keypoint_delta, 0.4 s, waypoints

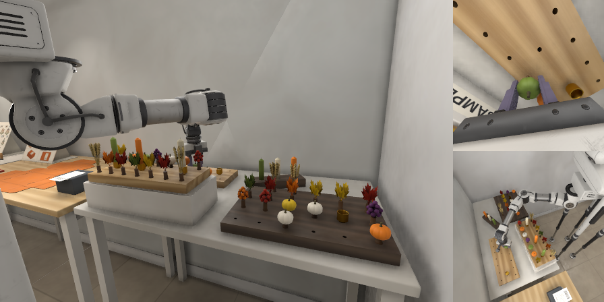R -156 310 994, -1 100 -1, 80 1 60, 39. Base. Camera 382, -1 23 97, 100 5 0

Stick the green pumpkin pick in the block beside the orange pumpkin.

R500511500504501503496501496 B500500500
